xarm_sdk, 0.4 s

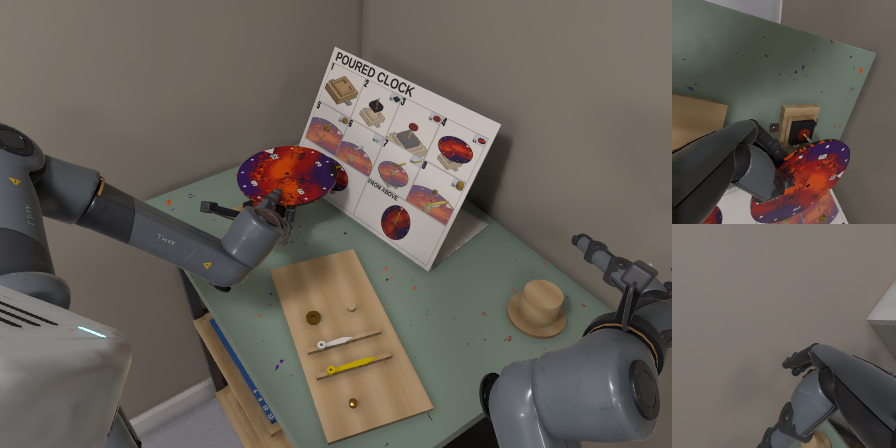R 636 -27 353, 67 73 -16, 70 -68 -21, 96, tips 17 -13 122, 29 106 123, 6 107 125, -18 107 121. L 543 553 108, 77 63 3, 4 -11 99, 0, tips 17 -39 123, 24 -54 125, 6 -53 124, -13 -51 121. Camera 129 -144 783, 46 57 -68, 77 -63 -1
right.set_servo_cartesian([636.1, -26.8, 352.9, -128.3, -74.7, -5.1])
right.set_gripper_position(850)
right.move_thumb(16.8, -12.6, 122.0)
right.move_index(29.1, 106.0, 123.5)
right.move_middle(5.6, 106.9, 124.6)
right.move_ring(-18.0, 106.8, 121.1)
left.set_servo_cartesian([542.9, 553.3, 108.4, 88.0, -6.2, 129.6])
left.set_gripper_position(0)
left.move_thumb(17.2, -38.6, 122.8)
left.move_index(24.1, -54.4, 124.9)
left.move_middle(5.6, -53.3, 123.7)
left.move_ring(-13.0, -51.3, 120.6)

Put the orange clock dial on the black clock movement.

right.set_servo_cartesian([635.9, -27.2, 353.1, -128.2, -74.7, -5.2])
left.set_servo_cartesian([522.2, 562.6, 103.4, 87.7, -6.3, 129.6])
left.move_thumb(22.6, -72.2, 104.2)
left.move_index(22.1, -32.2, 113.4)
left.move_middle(5.6, -45.3, 119.7)
left.move_ring(-13.1, -46.7, 118.6)
